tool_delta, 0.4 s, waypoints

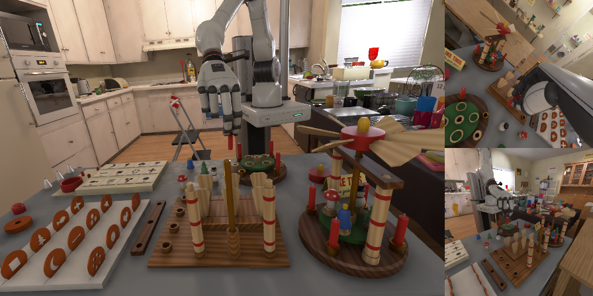R 7 172 612, -1 100 -7, 15 -7 -99, 2, tips 21 56 176, 34 80 178, 9 78 177, -15 60 80, -31 59 72. Base. Camera 371, -3 35 94, 100 8 0

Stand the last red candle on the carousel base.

R538456562501502492498t502510497i499494497m500496498r500500500l501499501 B500500500
